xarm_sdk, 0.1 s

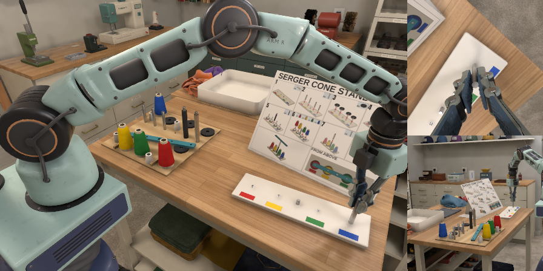R 455 -505 91, 0 0 -100, -56 -83 0, 10. Base. Camera -137 -479 597, 67 50 -54, 58 -81 -3
arm.set_servo_cartesian([454.6, -504.7, 91.3, 179.9, -0.1, -34.2])
arm.set_gripper_position(64)
base.move(0.0, 0.0, 0.0)

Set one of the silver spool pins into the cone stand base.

arm.set_servo_cartesian([454.6, -504.5, 90.3, 180.0, -0.2, -62.8])
arm.set_gripper_position(0)
base.move(0.0, -0.1, 0.0)
